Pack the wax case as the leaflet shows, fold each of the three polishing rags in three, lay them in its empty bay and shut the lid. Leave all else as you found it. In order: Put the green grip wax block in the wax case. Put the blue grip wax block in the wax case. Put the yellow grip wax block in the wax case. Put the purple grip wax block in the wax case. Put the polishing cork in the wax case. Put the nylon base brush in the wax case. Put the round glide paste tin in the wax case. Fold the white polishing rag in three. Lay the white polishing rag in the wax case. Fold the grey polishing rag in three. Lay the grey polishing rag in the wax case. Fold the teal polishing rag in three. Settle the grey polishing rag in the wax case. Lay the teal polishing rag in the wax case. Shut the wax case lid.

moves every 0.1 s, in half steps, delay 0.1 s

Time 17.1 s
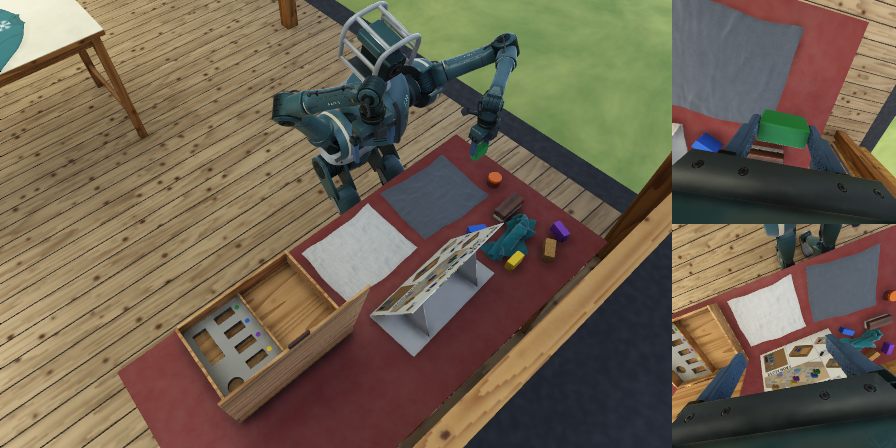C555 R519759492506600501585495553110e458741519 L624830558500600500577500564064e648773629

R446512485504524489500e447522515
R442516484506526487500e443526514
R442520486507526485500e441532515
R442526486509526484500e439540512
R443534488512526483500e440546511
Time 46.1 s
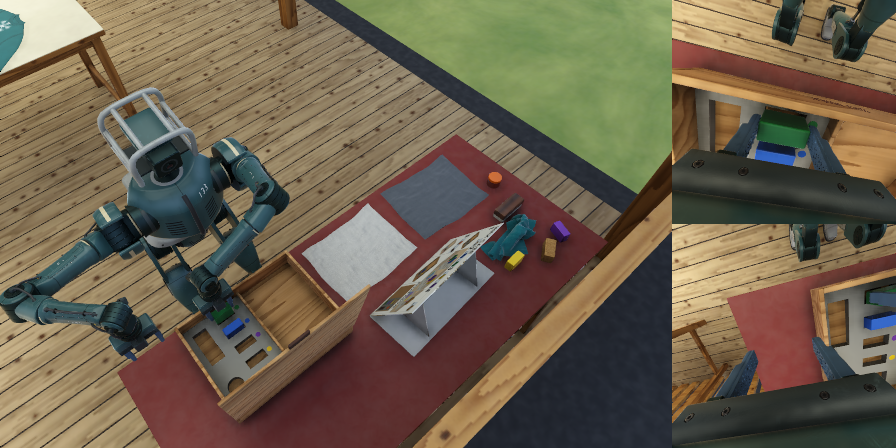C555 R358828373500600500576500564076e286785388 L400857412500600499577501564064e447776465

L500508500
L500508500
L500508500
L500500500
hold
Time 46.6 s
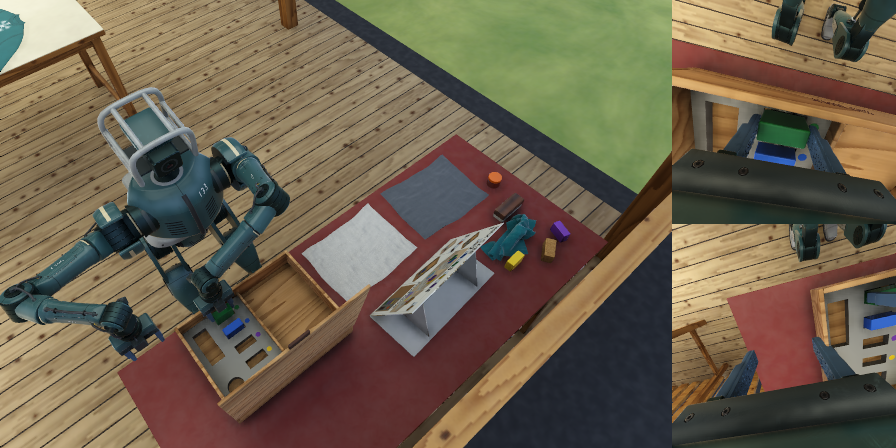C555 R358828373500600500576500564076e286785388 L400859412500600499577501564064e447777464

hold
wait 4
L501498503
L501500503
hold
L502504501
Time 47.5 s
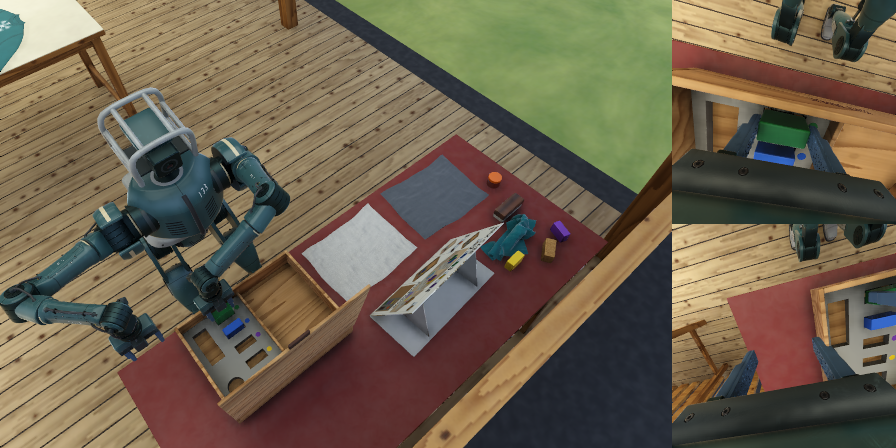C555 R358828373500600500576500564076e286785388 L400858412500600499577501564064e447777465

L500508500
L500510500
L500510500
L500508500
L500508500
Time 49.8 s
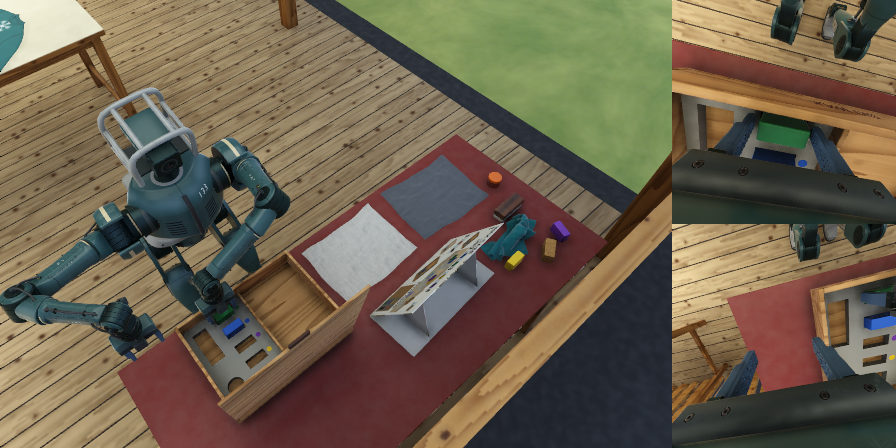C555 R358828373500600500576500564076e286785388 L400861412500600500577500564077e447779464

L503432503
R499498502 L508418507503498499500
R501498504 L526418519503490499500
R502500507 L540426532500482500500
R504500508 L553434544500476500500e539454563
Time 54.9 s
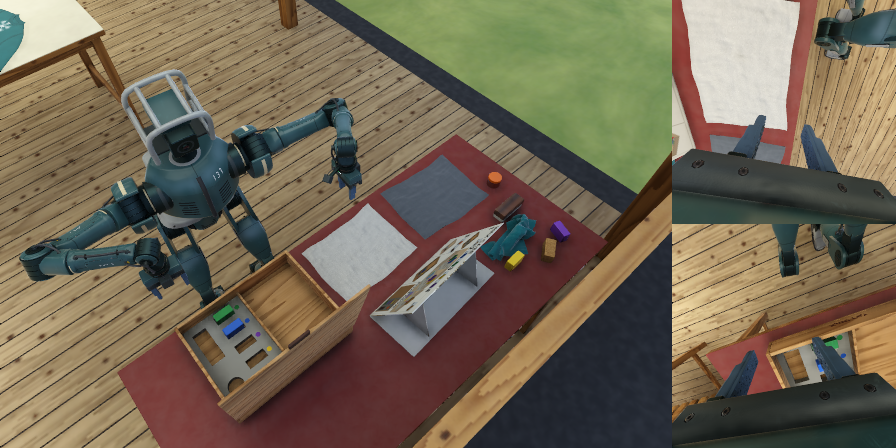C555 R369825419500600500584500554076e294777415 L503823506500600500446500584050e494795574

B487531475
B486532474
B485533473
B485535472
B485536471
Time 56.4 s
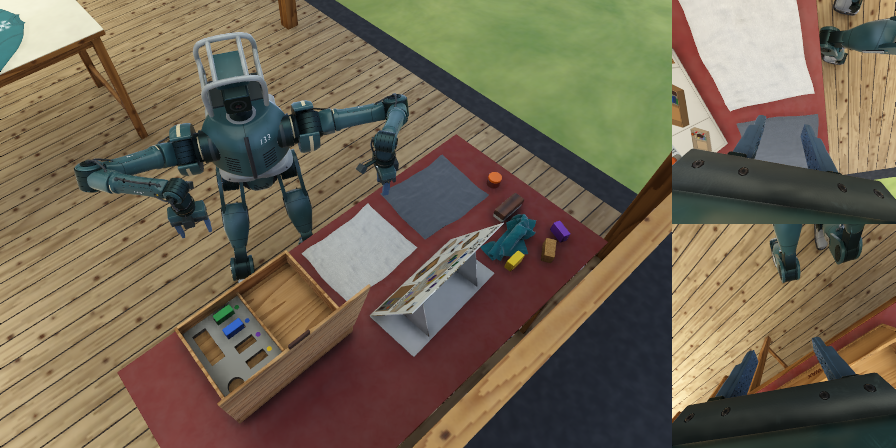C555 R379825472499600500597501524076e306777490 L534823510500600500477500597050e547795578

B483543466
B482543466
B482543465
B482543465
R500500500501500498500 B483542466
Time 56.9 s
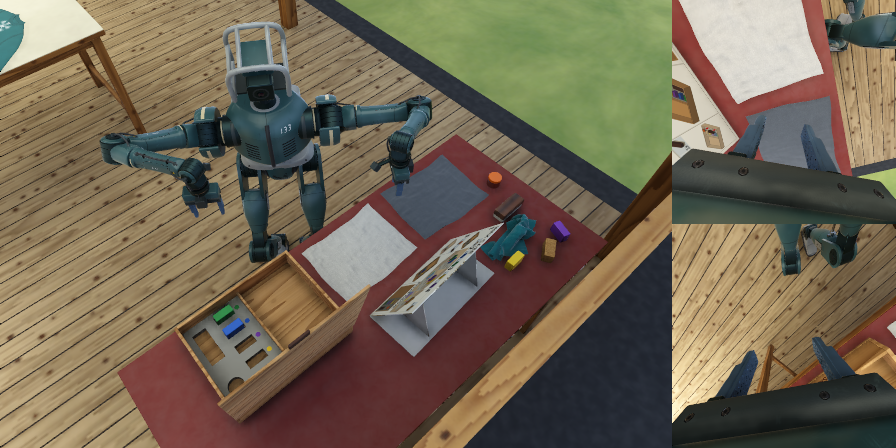C555 R387825491499600500599501511076e318777518 L546823509500600500489500599050e567795574

B483542467
B483541467
B482541467
B483540467
L500500500 B483540468
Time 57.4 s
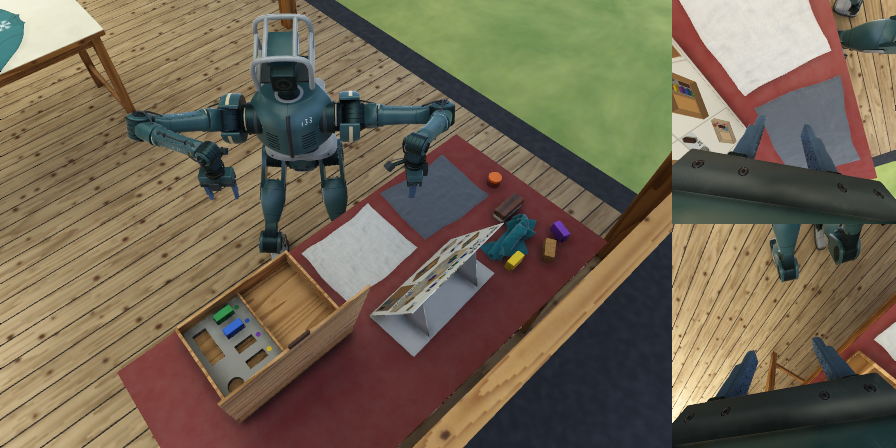C555 R398825507500600500600500499076e332778544 L557823506500600500501500600050e586795569

B484539469
B484537470
B485536470
B485535472
B486534473
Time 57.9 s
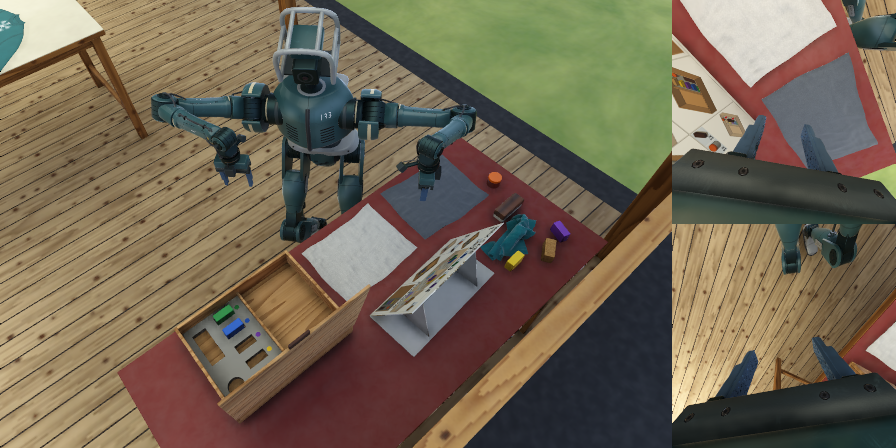C555 R410825523500600500599500487076e351778569 L568823502500600500514500599050e607796560

B486532474
B487531474
B487530476
B488528478
B489526479
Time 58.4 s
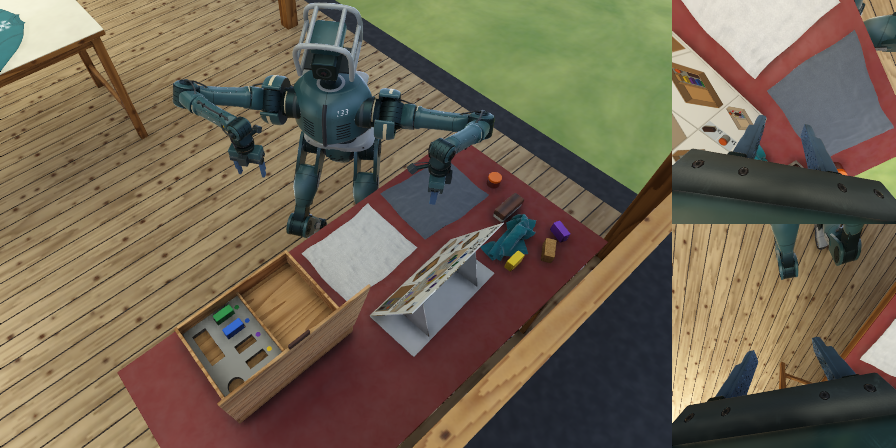C555 R419825533500600500598500479076e363778582 L575823499500600500522500598050e617796554

B490525480
B490523481
B490521483
B491519484
B493517486
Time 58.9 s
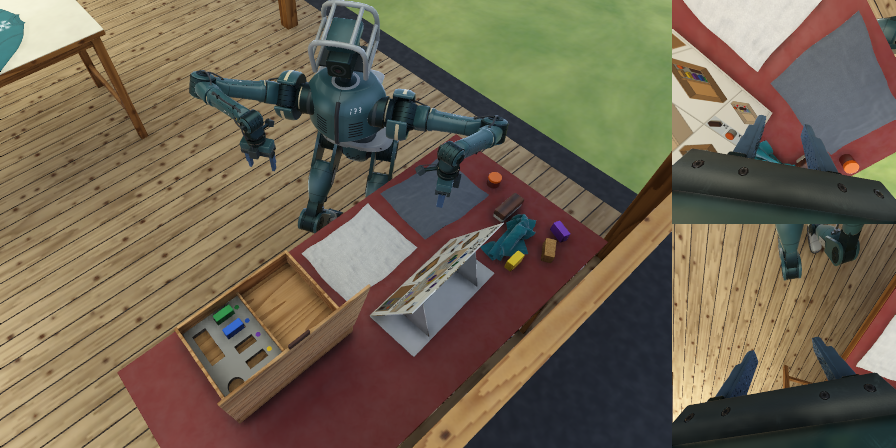C555 R428825540500600500596500472076e375778594 L581823495500600500528500596050e627796547

B494515488
B494514489
B495512491
B496510492
B497507494
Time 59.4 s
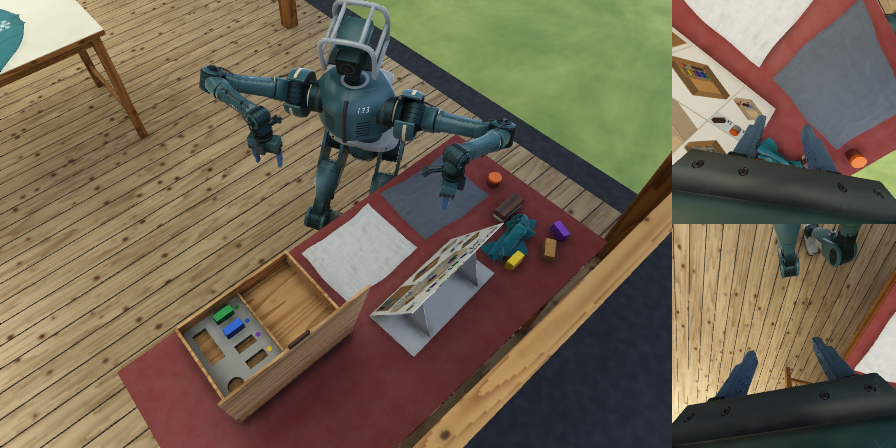C555 R433825544500600500595500468076e384778601 L585823493500600500533500595050e633796542

B497505495
hold
hold
hold
L517500505499494502500
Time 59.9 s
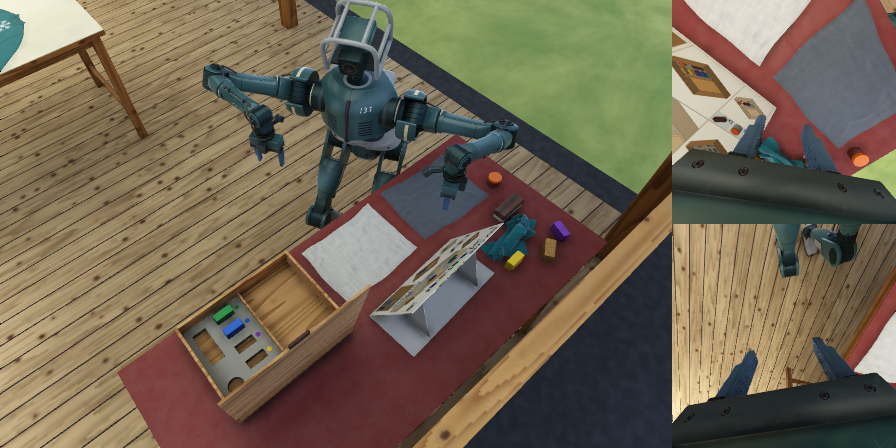C555 R434825545500600500594500467076e386778602 L585823493500600500533500594050e634796541

L532502510499490504500
L529504509501492504500
L515502505
L510500501499498502500
L512500502497496501500
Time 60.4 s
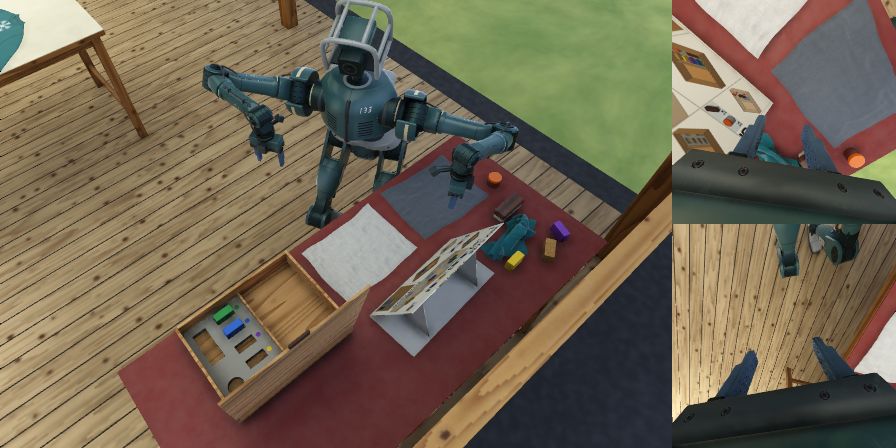C555 R434825545500600500594500467076e386778602 L590823494497600500529500596050e636801544

L513502504499496502500
L511502504500496500500
L511500504500496500500e503508505
Re502498501 L511500504500496500500e505496512
L511500504499496502500e505498512
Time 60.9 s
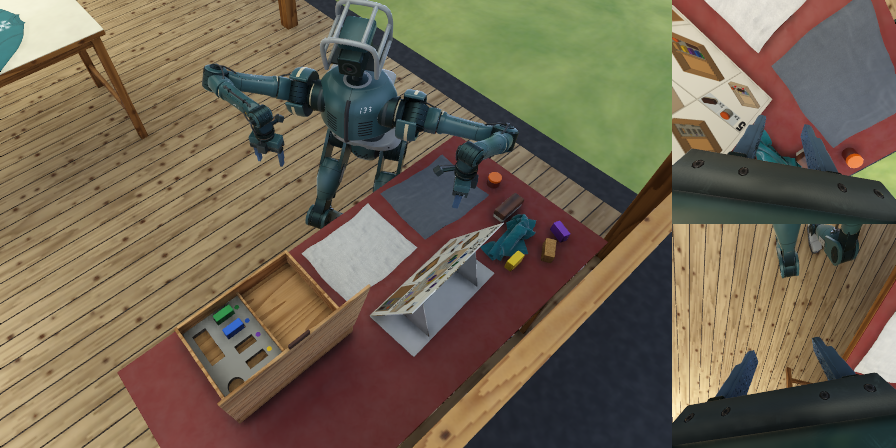C555 R434825545500600500594500467076e386778602 L594823495496600499525502597050e637804546

L513502504e505498512
L515500505499496502500e505502512
Re502498501 L513500504499496502500e506496514
L511502504500496500500e502498513
L511502504502496501500e503498511
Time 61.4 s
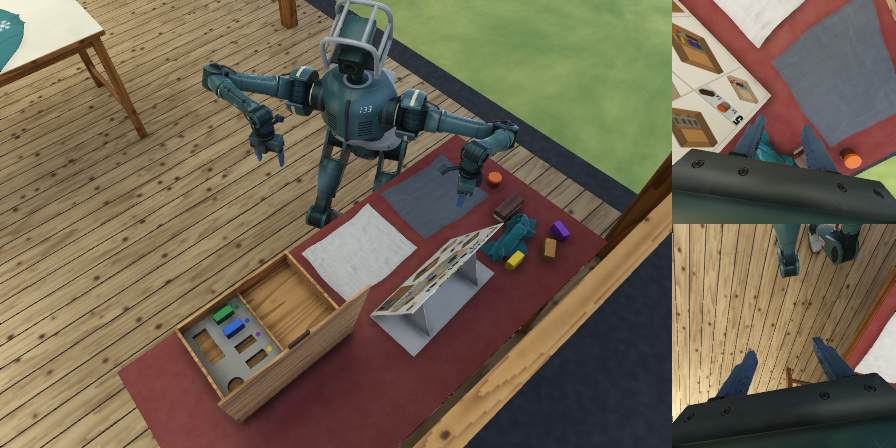C555 R434825545500600500594500467076e386777603 L597824496496600499521502598050e638804550

L523498505499494502500e504502520
Re502498501 L552500514498486506500e513506546
L577504522500478508500e517510566
Re500502500 L586504525499474510500e516500576
Re500500500 L586504521499474510500e511486577
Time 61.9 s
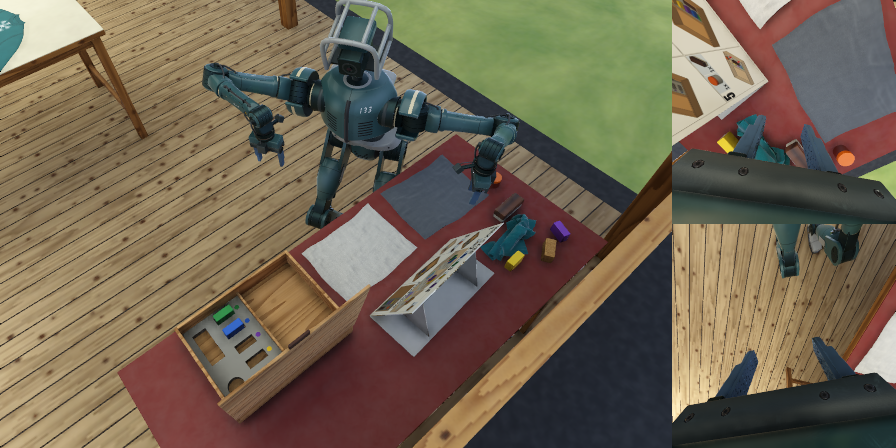C555 R434825545500600500594500467076e386777603 L609824500491600498509503600050e641805558

L583506516500474508500e507476571
L578510499498474508500e502472547
L570514476497472510500e500474521
L565520453499470510500e498478493
L562524442499468510500
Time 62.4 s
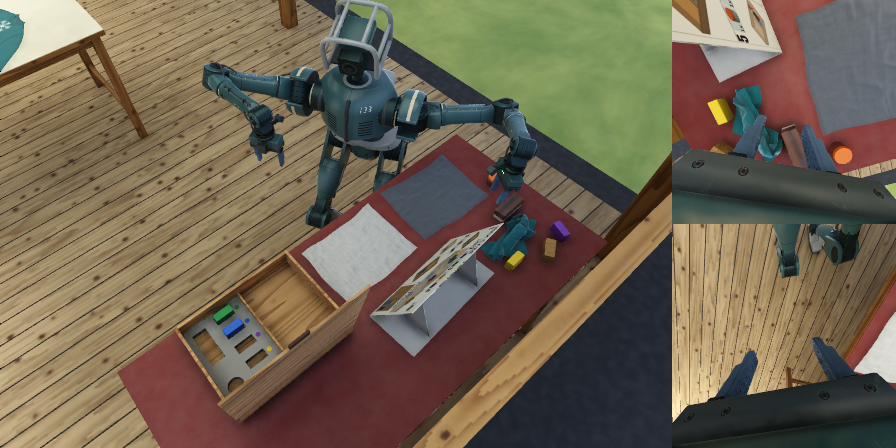C555 R434825545500600500594500467076e386777603 L630826499484598493484505599050e643799573

L560524437499468510500
L558522436496468511500
L556524436497468510500
L551528436497468510500
L541536435497470510500
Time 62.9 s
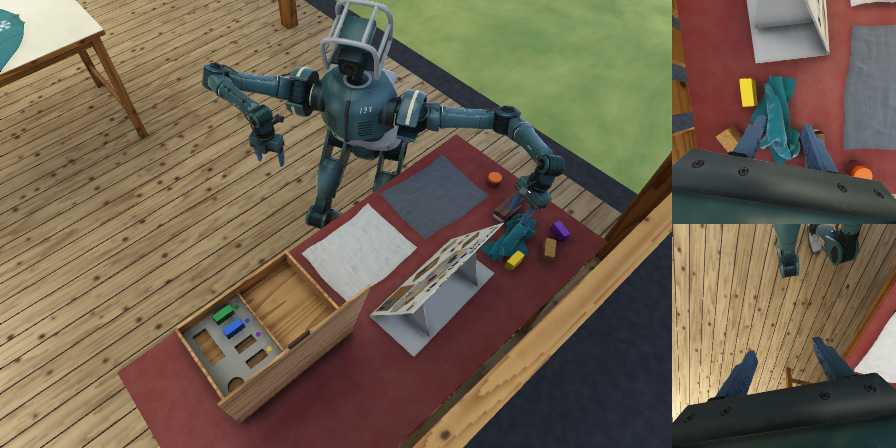C555 R434825545500600500594500467076e386777603 L646832483477596486456503590050e641799563

L522550436500476508500
L507560437500480506500
L496558444498482506500
L495546456499486504500
L495534469499490504500
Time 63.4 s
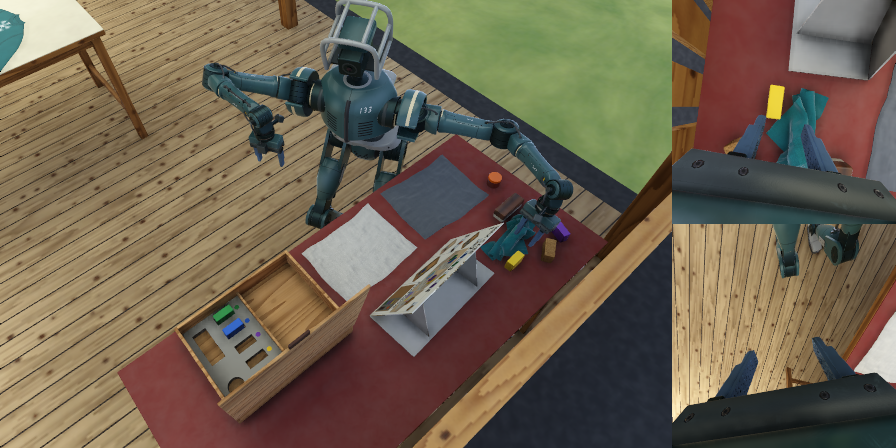C555 R434825545500600500594500467076e386777603 L650846467474594479438500579050e638803548

L496522480499494502500
L499510491
L501502498498498499500
hold
hold
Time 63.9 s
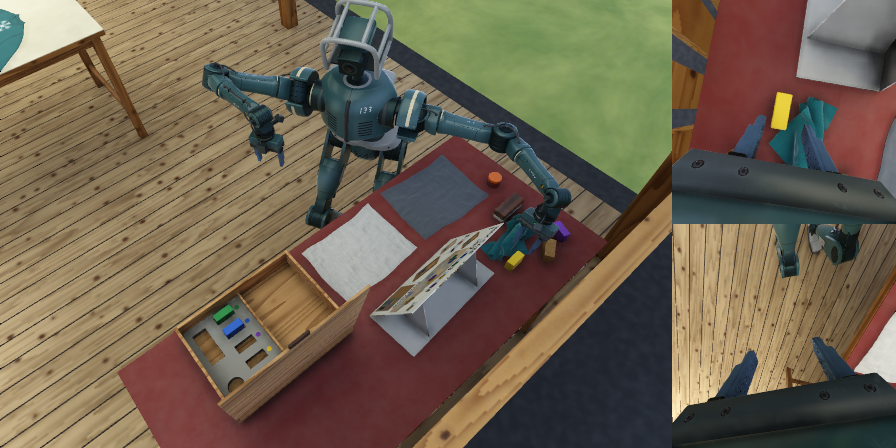C555 R434825545500600500594500467076e386777603 L650849465474594478436500576050e637803547

L497512495500500500497
L497526491500498500496
L493544487502496501496
L492554487502494501496
L488554486
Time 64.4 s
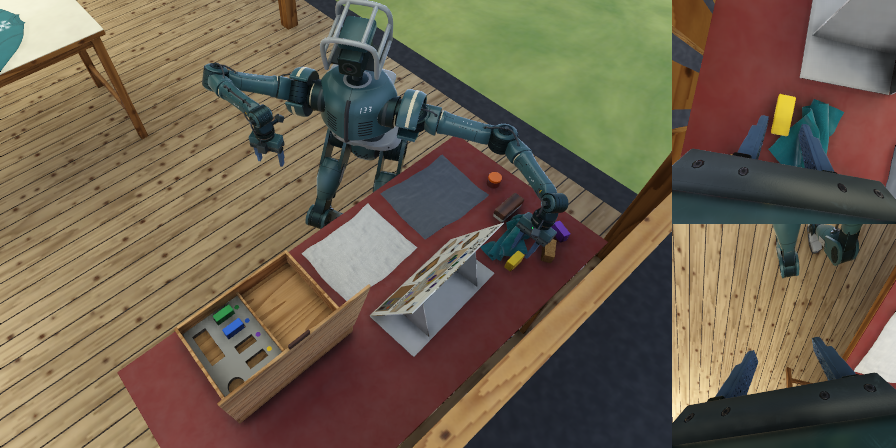C555 R434825545500600500594500467076e386777603 L649856463474594478434500575042e637804545

L489546488
L492532491
L495522494
L497512497
L498504499
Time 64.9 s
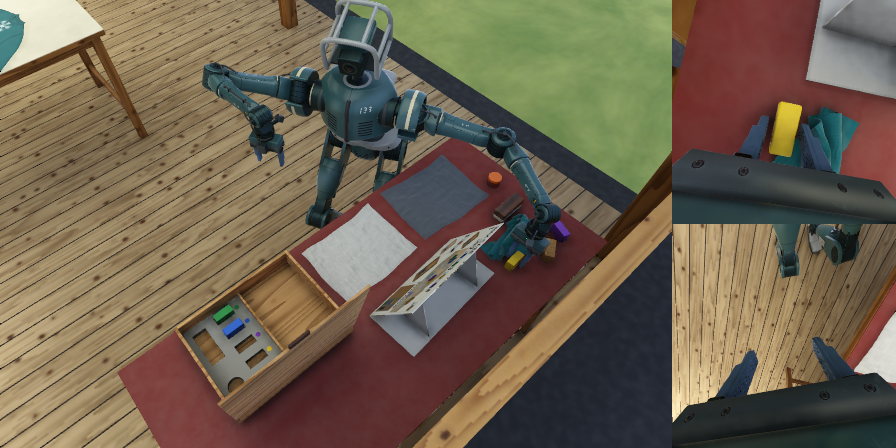C555 R434825545500600500594500467076e386777603 L646865460475594478433500574042e635806543

hold
hold
L500500500500500500496
hold
L500498500500500500496
hold
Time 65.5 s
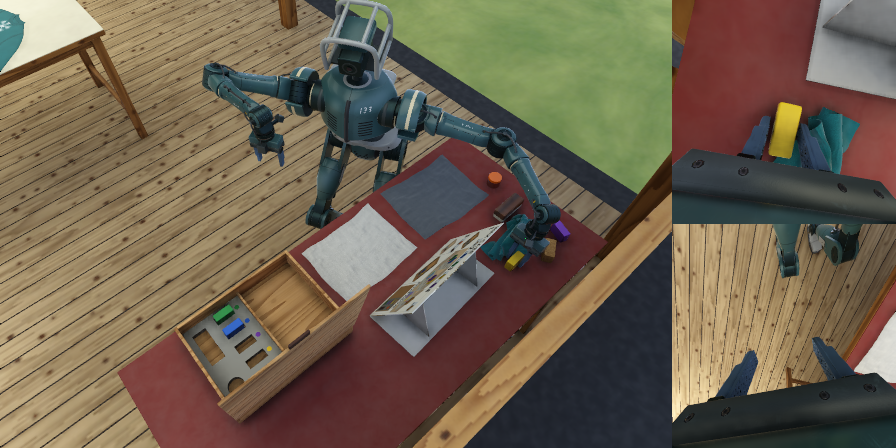C555 R434825545500600500594500467076e386777603 L646865460475594478433500574038e636806543

L500500500500500500496
hold
L500500500500500500496
hold
L500500500500500500496
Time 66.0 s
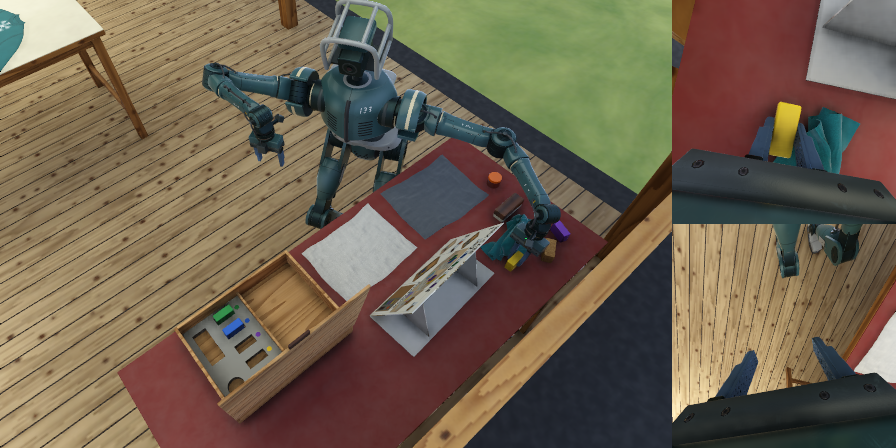C555 R434825545500600500594500467076e386777603 L646865461475594478433500574028e636806543

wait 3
L503480503500502500500
L506458506
L513432512498504499500
L514420521498504499500
L509418538500504500500
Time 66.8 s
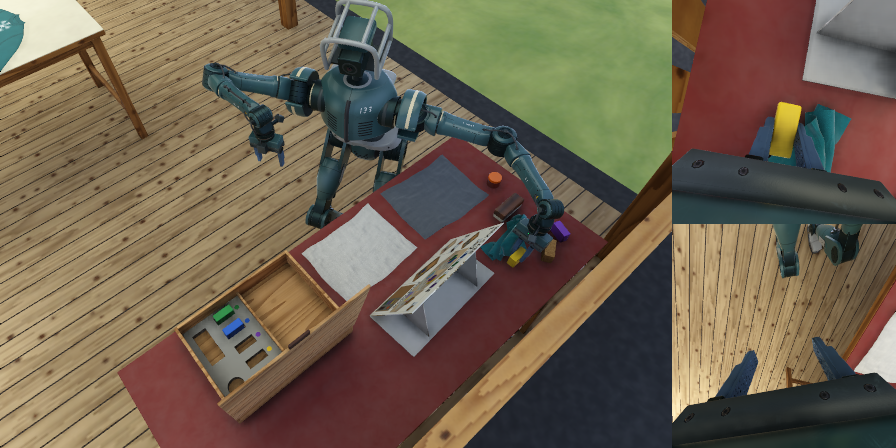C555 R434825545500600500594500467076e386777603 L648857462474594478435500576028e636805544

L502426553
L494436565e521482567
L486444571e519484573
L471460573
L454472572
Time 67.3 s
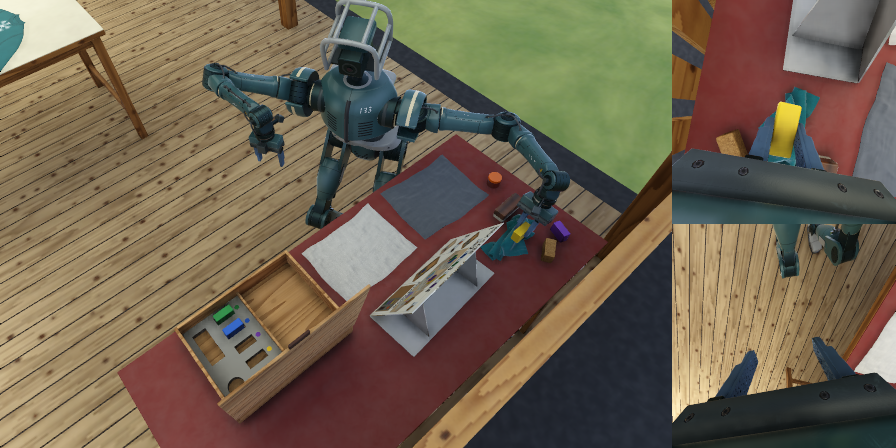C555 R434825545500600500594500467076e386777603 L647839476474594478436501577028e641800558

L439482569
L433488567
L431490566e499496575
L431490566
L429492566
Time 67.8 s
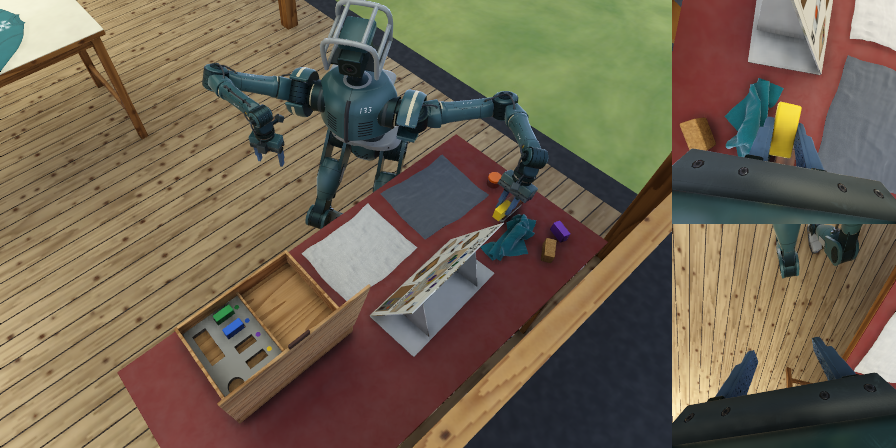C555 R434825545500600500594500467076e386777603 L633834494474594478436501577028e642796579

L429492566
L428490557
L425492546
L421494517e500502500
L416496488
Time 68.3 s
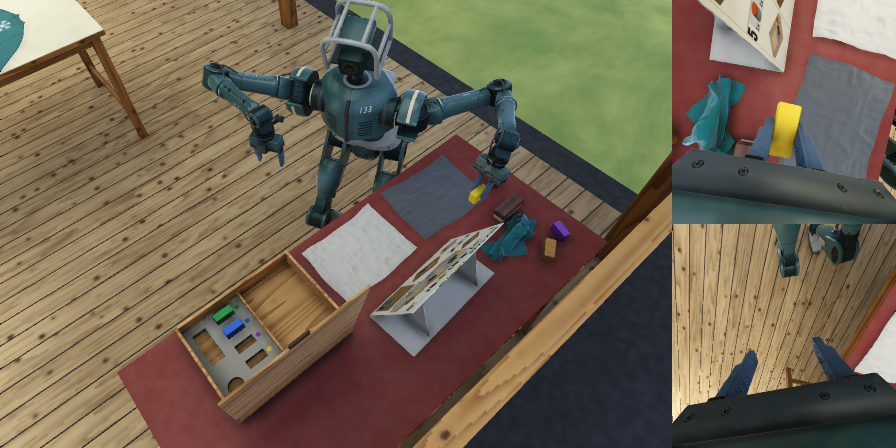C555 R434825545500600500594500467076e386777603 L614832509474594478436501577028e640794594

L411498470
L410500466
L411500464
L411500464
L411500464
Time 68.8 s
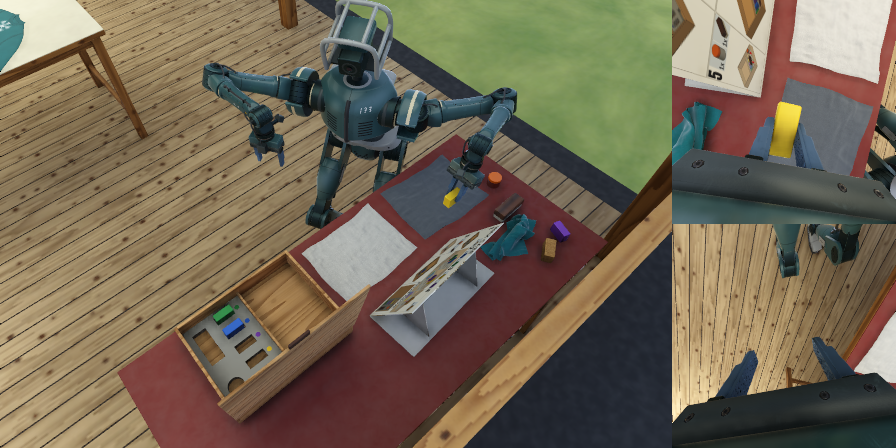C555 R434825545500600500594500467076e386777603 L589831502474594478436500577028e642795573

L411498464
L414498460
L416498453
L421500446
L424500441
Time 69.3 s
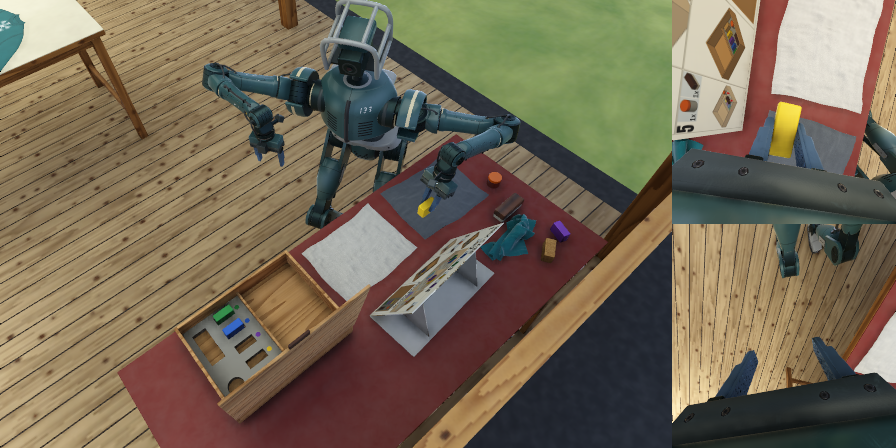C555 R434825545500600500594500467076e386777603 L568831492474594478436500577028e638801549

L425498439e444530399
L425498439e436524409
Re499506497 L425498439
L427500439
L427498439
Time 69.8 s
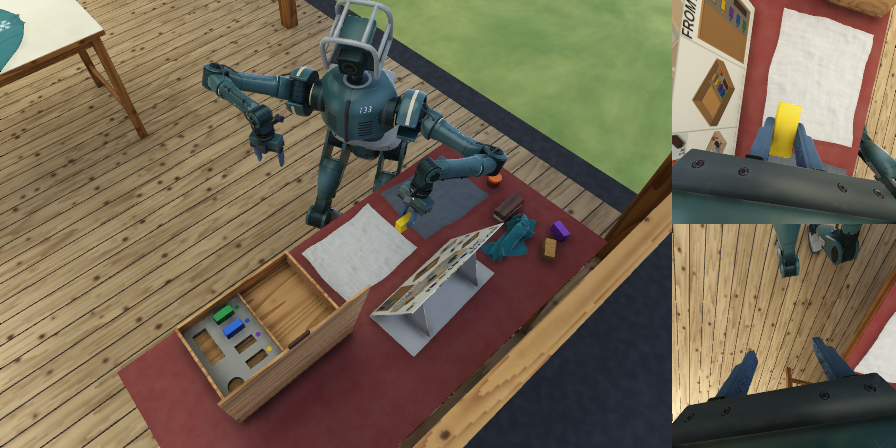C555 R434825545500600500594500467076e386777603 L549831476474594478436500577028e622810523

L429496440
L435498446
L445500454
L460500467
L474498477
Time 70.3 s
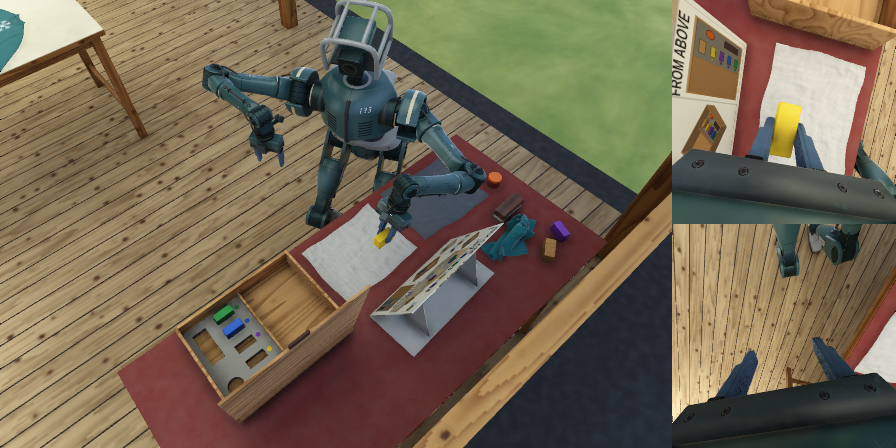C555 R434825545500600500594500467076e386778602 L531831462474594479436500577028e603812508

L487498489
hold
hold
hold
B502499500
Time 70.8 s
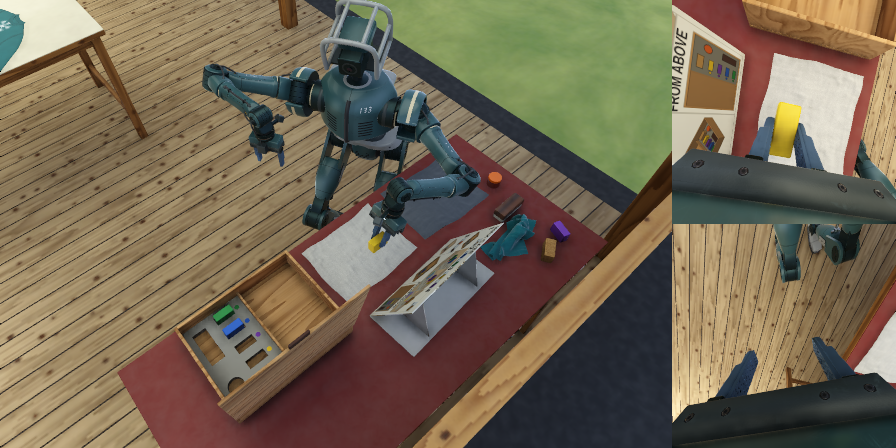C555 R434825545500600500594500467076e386778602 L528831459474594478436500577028e599811506

B507496500
B515491500
B524486500
B533481500
B540477500
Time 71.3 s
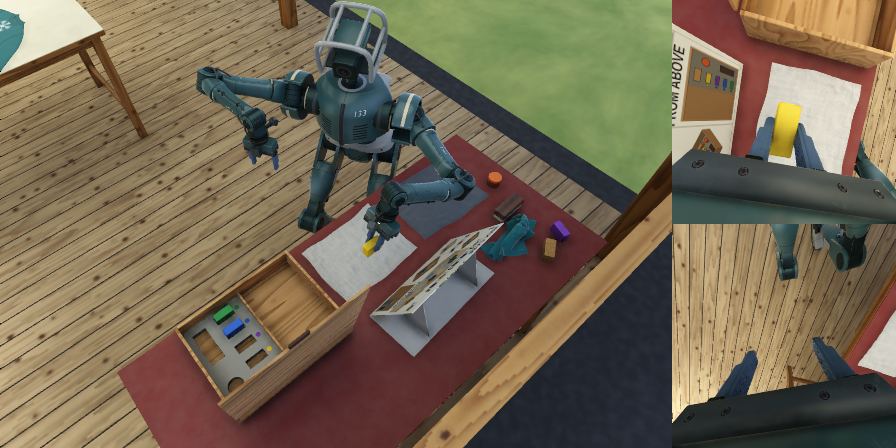C555 R428825540500600500594500467076e381778598 L521831454474594478436500577028e594811502

B546473499
B551470499
B555468500
B559466500
B561465500
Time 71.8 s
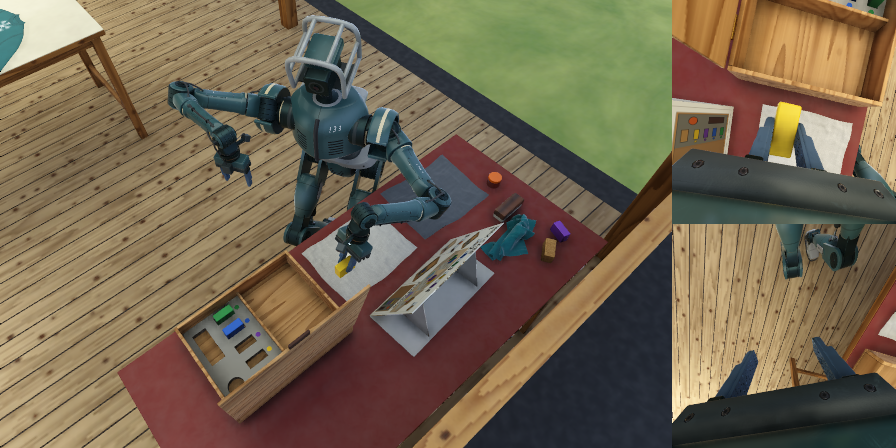C555 R405825521500600500594500467076e359778580 L498831434474594478436500577028e572811484

B562464500
B561464500
B560465500
L500500500 B558466500
B555468500
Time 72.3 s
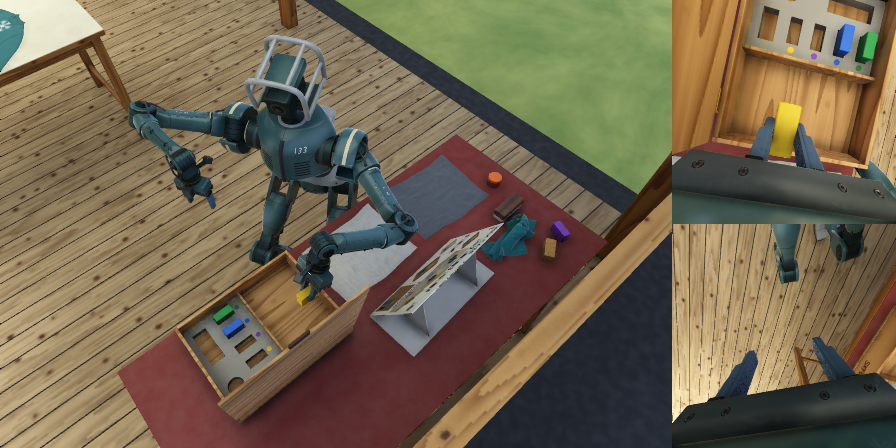C555 R376825497500600500594500467076e330778556 L469831410474594478436500577028e544811460

B549471499
B543475499
B536479500
B529483500
B521488500
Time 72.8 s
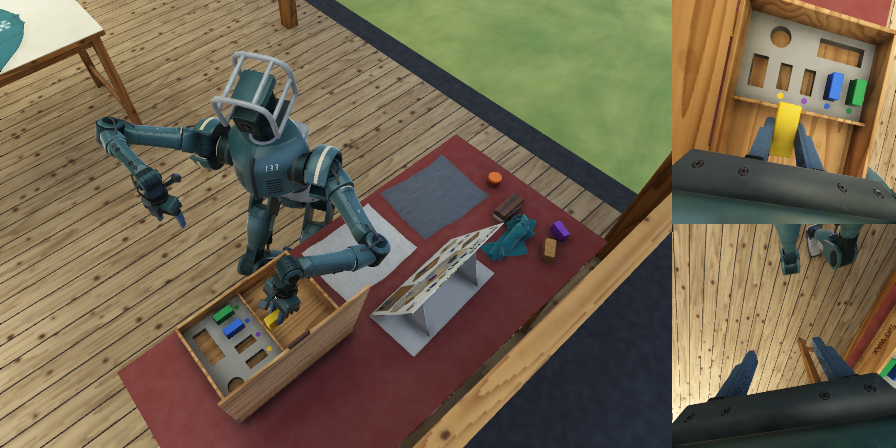C555 R355825479501600500594500467076e308778538 L448831393474594478436500577028e521811441

B513492500
hold
hold
hold
hold
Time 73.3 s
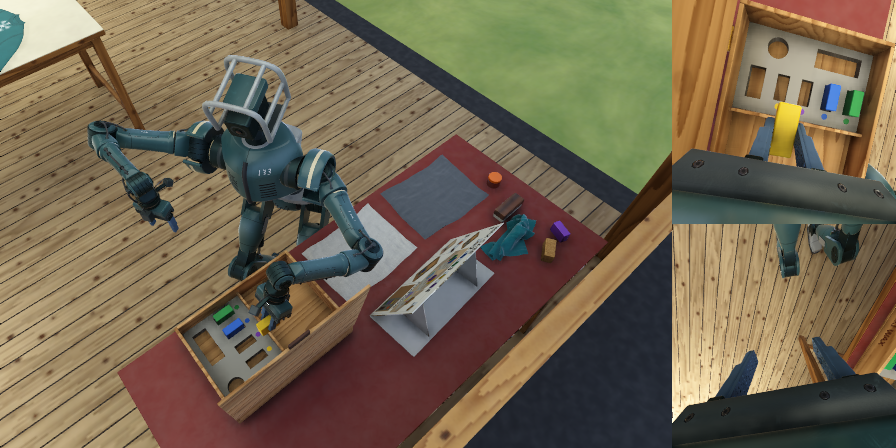C555 R351825476500600500594500467076e303778534 L444831390474594478436500577028e516811437

hold
hold
L498500499
L490508491
L481518479
L471530466
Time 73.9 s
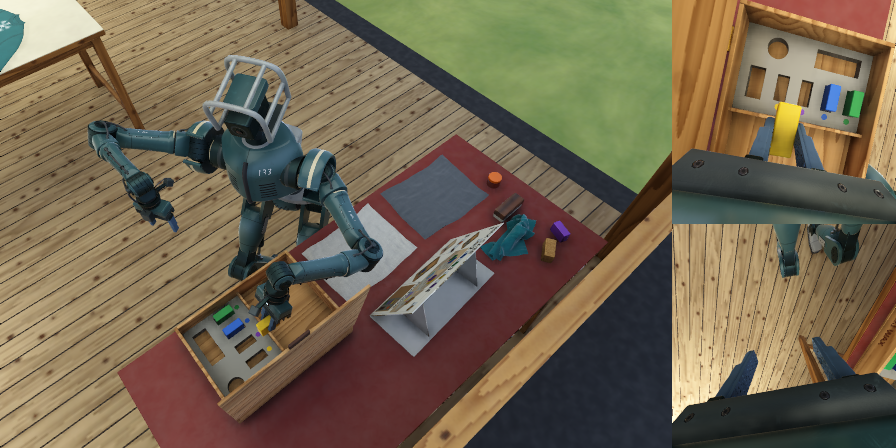C555 R351825476500600500594500467076e303778534 L443832389474594478436500577028e515812437

L463538457
L458544453
L459544456
L469552465
L480560477
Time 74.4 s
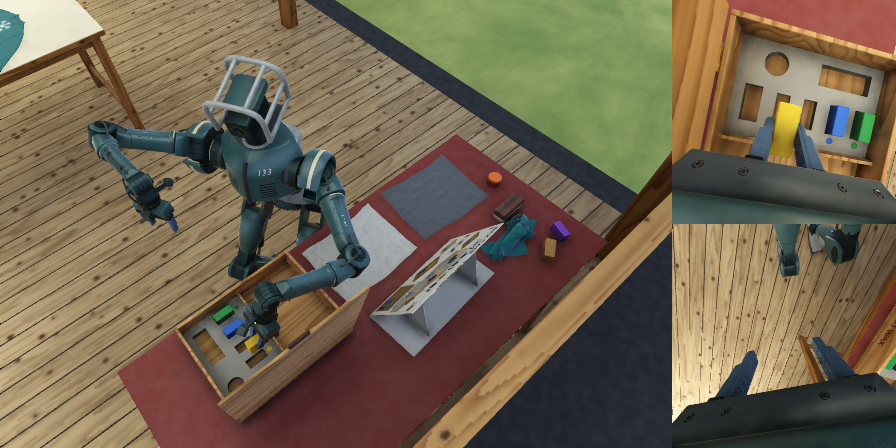C555 R351825476500600500594500467076e303778534 L434842379474594479436500577028e504815433

L491560489
L495554494
L497540497
L498528499
L500514500
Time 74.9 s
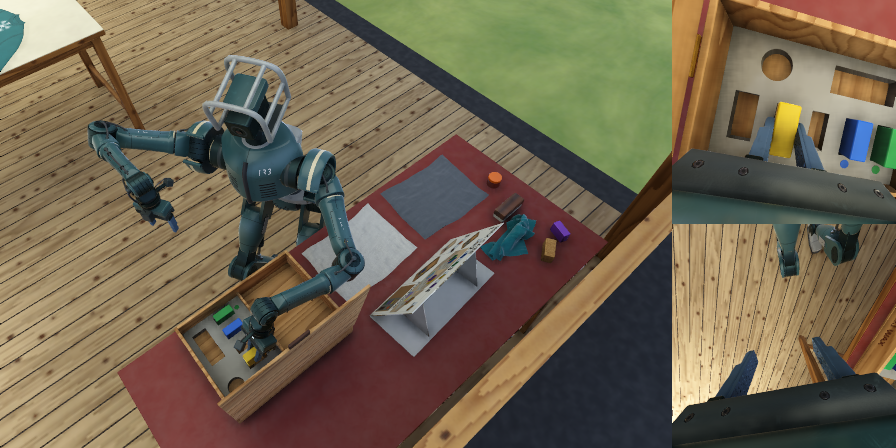C555 R351825476500600500594500467076e303778534 L431856375474594478436500577028e502820433

hold
L500498500
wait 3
L500500500
L502502501
L503504503
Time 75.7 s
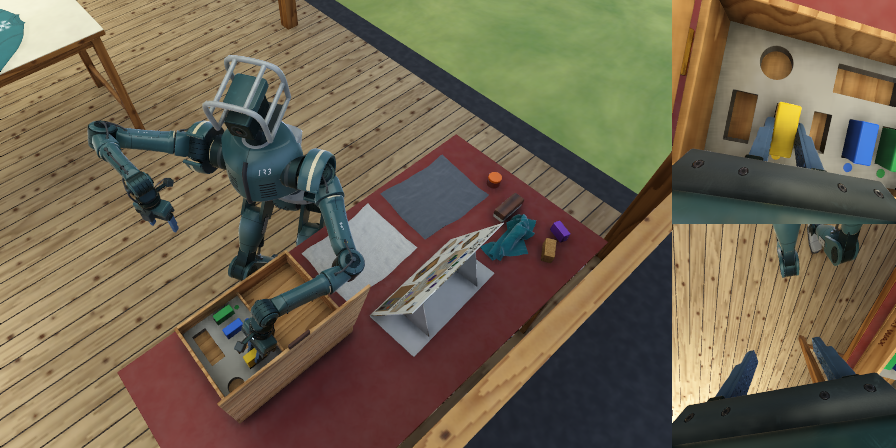C555 R351825476500600500594500467076e303778534 L431858375474594478436500577028e502821433

L501506503
L500508500
L500510500
L500510500
L500510500
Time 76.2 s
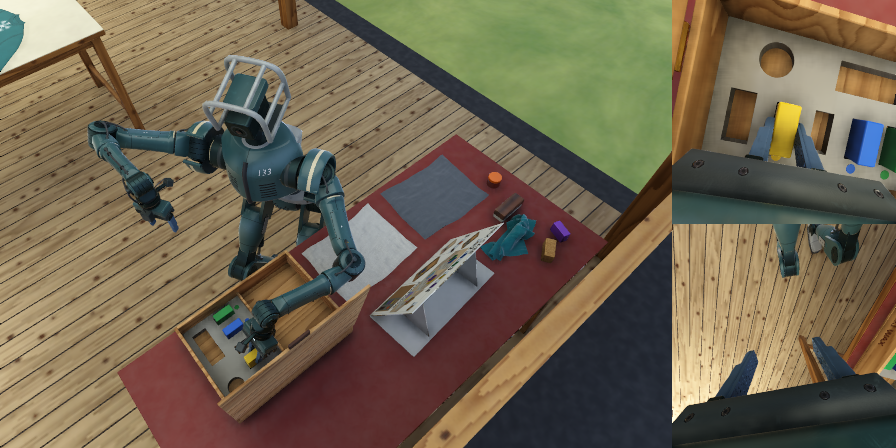C555 R351825476500600500594500467076e303778534 L431860375474594478436500577028e502822434

L500510500
L500508500
L500508500
L500508500
L500510500
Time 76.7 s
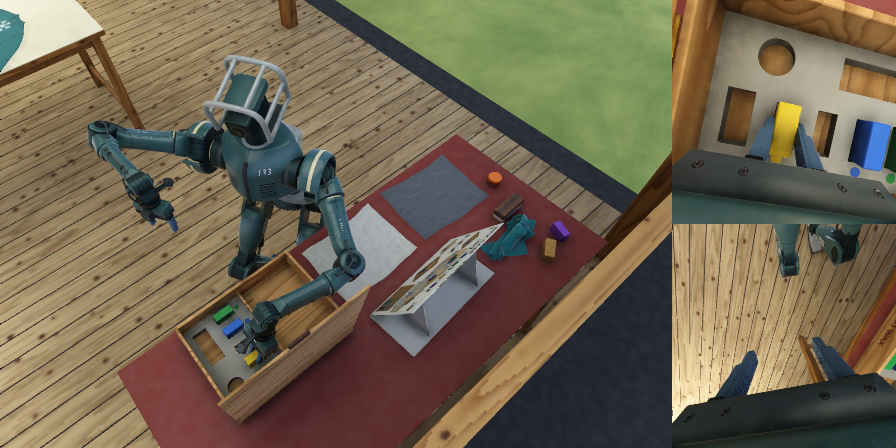C555 R351825476500600500594500467076e303778534 L431862375474594478436500577028e503823434

L500508500
L500510500
L500510500
L500500500
hold
hold
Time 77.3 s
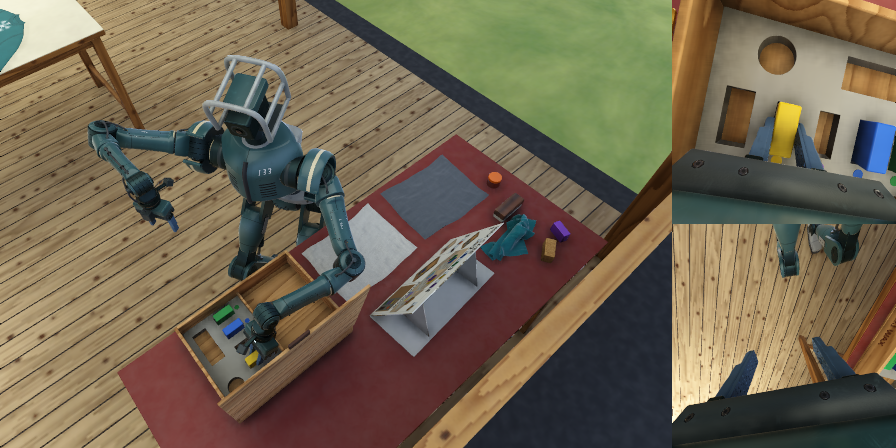C555 R351825476500600500594500467076e303778534 L431864375474594478436500577028e503823434

hold
hold
hold
L500500500500500500510
hold
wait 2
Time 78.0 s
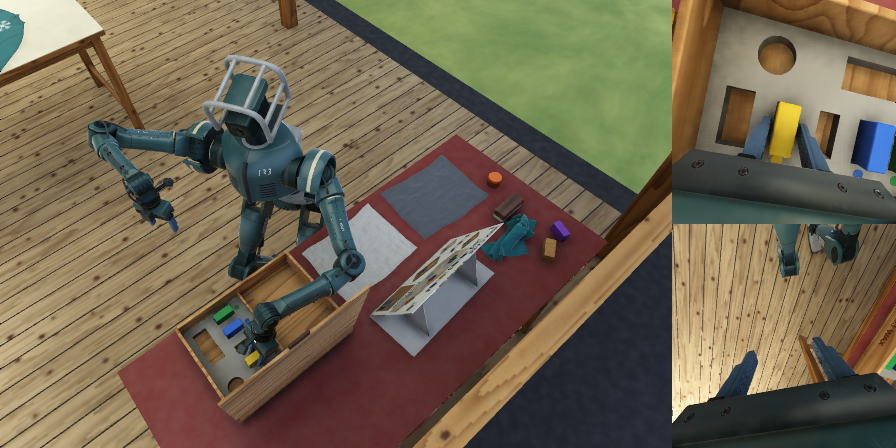C555 R351825476500600500594500467076e303778534 L431864375474594478436500577038e503823434

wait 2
L505482504
L510464509
L516440516
L523428520500500500503
L533426529
